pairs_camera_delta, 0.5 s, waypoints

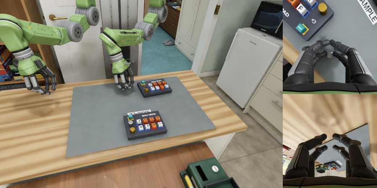R -403 -18 688, 20 80 57, 27 -60 75, 14, tips 18 -15 146, 18 15 147, -18 15 146, -18 -15 146. L -72 -41 844, 28 84 47, -43 55 -71, 0, tips 18 6 146, 18 -7 146, -18 -15 146, -18 16 146. Base. Camera 546, 4 -78 -63

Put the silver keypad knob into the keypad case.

R: position x=+0 y=+0 z=+0 grip=-1 index index_x=+0 index_y=+0 index_z=+0 middle middle_x=+0 middle_y=+0 middle_z=+0 ring ring_x=+0 ring_y=-1 ring_z=+0 | L: position x=-8 y=-1 z=-4 rotation rx=-18.6 ry=+25.5 rz=-19.6 thumb thumb_x=+0 thumb_y=-3 thumb_z=-1 index index_x=+0 index_y=+3 index_z=-1 middle middle_x=+0 middle_y=+4 middle_z=-1 ring ring_x=+0 ring_y=-5 ring_z=-2 | base forward=+0 left=+0 turn_left=+0.0
